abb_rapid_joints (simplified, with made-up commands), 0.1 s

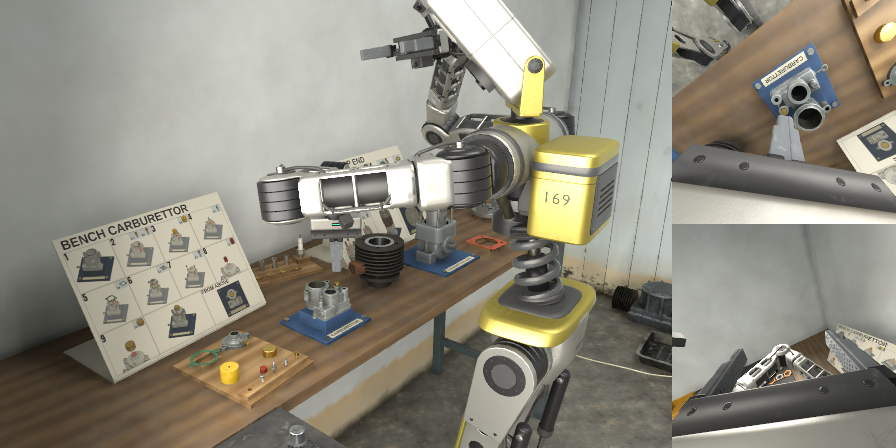R joints 83 10 -30 127 -112 72 44, 294 82 1421, 27 96 -7, 95 -27 -15, 110. L joints 83 39 -94 112 -99 84 -157, 391 128 956, 0 0 -100, 76 64 0, 0. Torso joints 478. Base. Camera -371 1106 1482, 58 -75 -33, -79 -61 -2
T_ROB_R: MoveAbsJ [82.9,10.2,-30.1,126.9,-112.1,71.7,44.0], v10, fine, tool0;
T_ROB_R: g_MoveTo 110.0;
T_ROB_L: MoveAbsJ [82.6,39.5,-94.4,112.1,-98.7,83.8,-156.6], v10, fine, tool0;
T_ROB_L: g_MoveTo 0.0;
Set_torso [478.2];
Set_base [0.0,0.0,0.0];

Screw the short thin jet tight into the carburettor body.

T_ROB_R: MoveAbsJ [82.9,10.2,-30.2,126.9,-112.1,71.7,44.1], v10, fine, tool0;
T_ROB_L: MoveAbsJ [83.6,40.9,-93.4,113.3,-97.4,84.9,-153.0], v80, fine, tool0;
T_ROB_L: g_MoveTo 21.3;
Set_base [0.1,-0.1,0.0];
